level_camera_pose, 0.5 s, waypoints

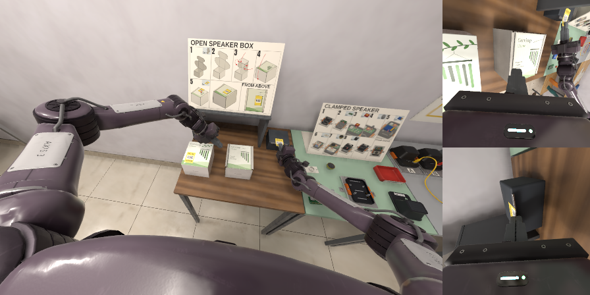R 339 664 526, 4 34 94, -9 94 -33, 0. L -7 565 453, 61 79 -7, 78 -62 -9, 0. Base. Head 10 52. Camera 746, 0 79 61, 100 0 0
R585666381504534594491594467000 L498641363561579493578438491000 B500500500 E500500

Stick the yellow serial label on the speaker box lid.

R585667381504534594491594466000 L498641363561579493578439491000
